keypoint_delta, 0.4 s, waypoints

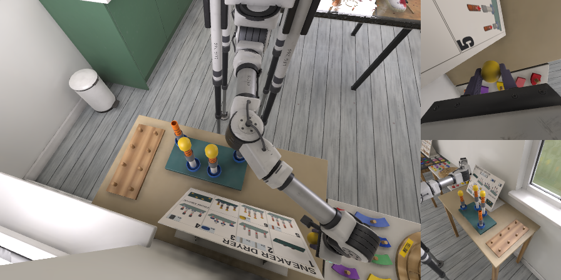R 306 736 -21, 0 100 -1, 36 1 93, 38. Base. Camera 815, -5 90 43, 100 6 0

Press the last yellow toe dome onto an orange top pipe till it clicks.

R480410520505500512495500488 B500500500
